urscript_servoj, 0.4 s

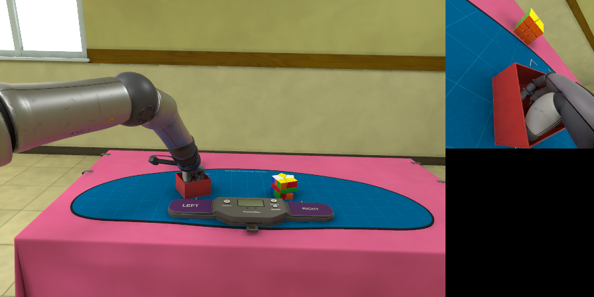R joints 98 36 26 51 -57 -17 25, 644 -377 4, -1 0 -100, 96 -27 -1, 7, tips 15 26 90, 15 53 91, 5 37 54, -9 35 48. Torso joints 722. Camera -243 -484 444, 95 2 -32, 3 -100 2
servoj([1.7050, 0.6307, 0.4462, 0.8968, -0.9966, -0.2998, 0.4293])
rq_move(233)
set_thumb([0.015, 0.026, 0.090])
set_index([0.015, 0.053, 0.091])
set_middle([0.005, 0.037, 0.054])
set_ring([-0.009, 0.035, 0.048])
set_torso([0.722])

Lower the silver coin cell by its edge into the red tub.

servoj([1.7014, 0.6305, 0.4492, 0.8930, -0.9954, -0.3002, 0.4267])
rq_move(235)
set_thumb([0.015, 0.025, 0.090])
set_index([0.015, 0.054, 0.091])
